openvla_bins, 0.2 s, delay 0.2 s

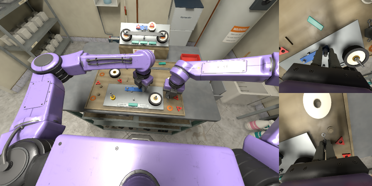R 172 14 588, 0 49 87, 97 20 -11, 11. L 17 -29 578, 0 48 88, 72 61 -34, 23. Base. Head 4 61. Camera 545, 0 -48 -88

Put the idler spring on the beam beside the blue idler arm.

116 113 101 128 126 125 0 110 108 120 128 122 117 62 128 128 128 128 128
